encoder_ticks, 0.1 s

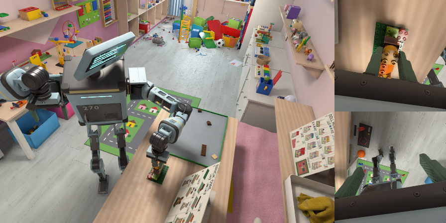R joints 141 34 -77 97 -59 115 -108, 400 -164 425, 0 0 -100, 0 -100 0, 110. L joints 95 52 -69 97 82 -100 12, 507 309 124, -2 0 -100, -52 -85 1, 30. Torso joints 458. Base. Camera 1150 167 1081, -73 19 -65, 19 98 8
3652,2440,1167,3150,1382,3351,822,110,3125,2634,1259,3155,2981,906,2187,30,458,0,0,2048

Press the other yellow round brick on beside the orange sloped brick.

3652,2440,1167,3150,1382,3351,822,110,3123,2634,1259,3155,2979,909,2186,0,458,0,0,2048
